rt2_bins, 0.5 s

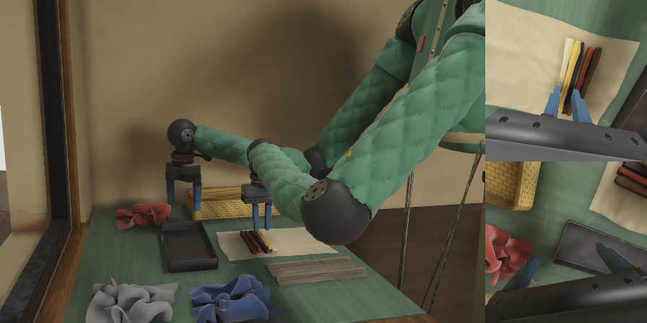R 786 -177 94, 0 0 -100, -73 68 0, 110. L 554 -98 50, 0 0 -100, 97 23 0, 21. Base. Camera 600 1159 467, 1 -98 -18, -100 -1 1

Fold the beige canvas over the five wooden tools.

0 91 135 124 128 127 232 0 128 128 128 128 128 128 205 128 128 128
